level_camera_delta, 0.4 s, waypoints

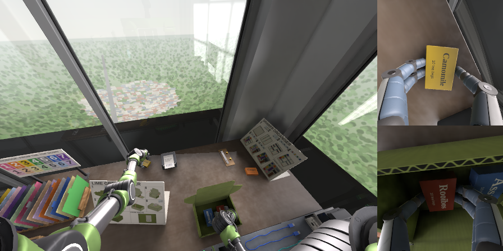R 212 949 193, -6 96 28, -98 0 -20, 50, tips 0 -34 145, 12 33 147, -12 33 147. L -368 950 555, -14 99 6, 38 0 92, 53, tips 0 35 146, 12 -35 147, -12 -34 147. Base. Camera 973, 0 69 73, 100 0 0

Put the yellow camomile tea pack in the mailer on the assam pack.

R500500500500500500499t500500500i500501500m500501500 L500500500500500500483t500490498i500509499m500507499
